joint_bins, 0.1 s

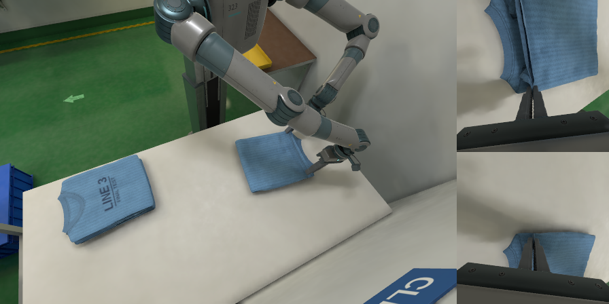R joints 69 -16 -107 30 83 -88 75, 637 35 45, -16 -34 -93, -39 -84 37, 5. L joints 63 45 -103 114 74 -54 45, 416 135 45, -16 -34 -93, -39 -84 38, 4. Torso joints 855. Base. Camera 664 -541 921, -35 34 -87, 64 76 5

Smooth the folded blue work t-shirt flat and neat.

128 128 128 128 128 128 128 0 128 128 128 128 128 128 128 0 128 128 128 128
